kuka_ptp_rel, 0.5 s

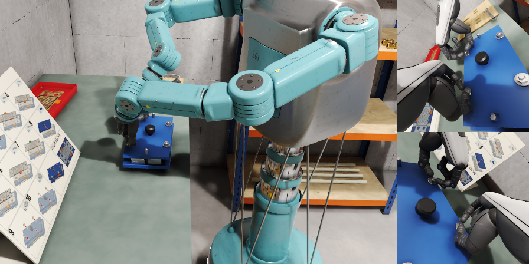R joints 81 41 -99 116 32 -75 90, 486 -143 60, 1 0 -100, 100 -3 1, 1, tips 16 34 107, 19 57 109, 7 44 64. L joints 77 9 -82 57 99 -57 -51, 540 -31 59, -1 0 -100, -2 100 0, 1, tips 19 -35 107, 18 -58 108, 7 -44 63. Torso joints 315. Base. Camera 799 901 635, -40 -78 -49, -90 43 5

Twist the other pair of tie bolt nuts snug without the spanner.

R: PTP_REL {A1 -1.98, A2 -3.98, A3 2.47, A4 -1.58, A5 0.57, A6 -10.42, A7 9.80}
R: GRIP(0.0)
L: PTP_REL {A1 1.02, A2 -9.03, A3 3.50, A4 -18.47, A5 5.17, A6 -12.87, A7 -24.19}
L: GRIP(0.0)
